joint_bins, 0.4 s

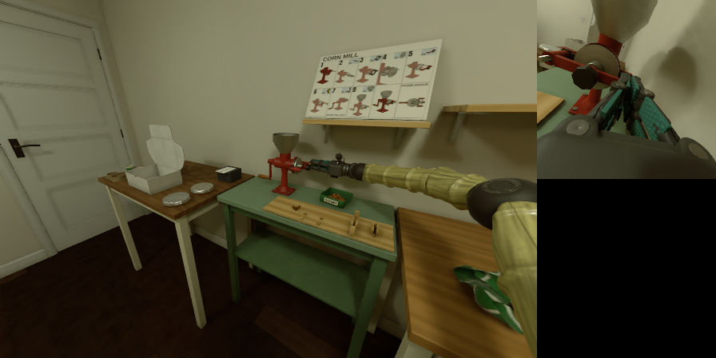R joints 113 30 47 57 46 -48 67, 1079 -162 1016, 47 88 0, 88 -47 10, 3. Torso joints 396. Camera 143 7 1284, 93 7 -36, 8 -100 0

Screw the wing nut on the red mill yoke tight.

129 128 126 128 130 126 141 0 128
